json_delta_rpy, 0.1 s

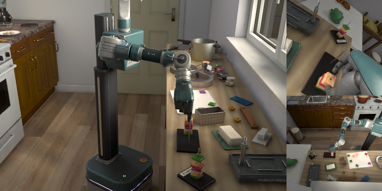R 679 -399 954, 9 5 -99, 49 -87 0, 20, tips 15 23 124, 15 71 126, 7 44 63, -10 42 57, -22 41 52. Base. Camera 1142 -1425 1500, -51 77 -38, 83 56 1

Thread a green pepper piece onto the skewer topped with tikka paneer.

{"arm": {"position": {"x": -0.6, "y": 6.4, "z": 18.9}, "rotation": {"roll": 0.1, "pitch": 0.1, "yaw": -0.5}, "grip": 0.32, "middle": {"middle_x": -1.0, "middle_y": 0.6, "middle_z": 2.0}, "ring": {"ring_x": 0.1, "ring_y": 0.3, "ring_z": 2.7}, "little": {"little_x": -0.8, "little_y": -0.6, "little_z": 2.5}}}
